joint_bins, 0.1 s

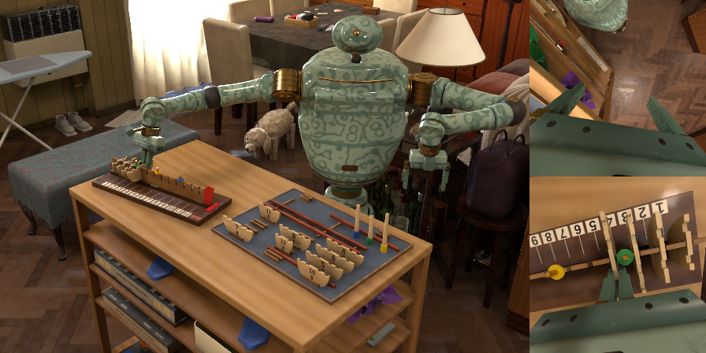R joints 140 116 -117 83 -137 97 -31, 289 -727 73, 26 -14 -96, -46 -89 0, 5. L joints 98 60 -93 132 121 -106 105, 371 235 95, 0 0 -100, 0 100 0, 110. Torso joints 303. Base. Camera 2096 -95 1016, -88 -10 -47, -11 99 -1

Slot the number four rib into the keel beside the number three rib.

128 128 127 128 129 127 128 1 128 128 128 128 128 128 128 255 128 128 128 128
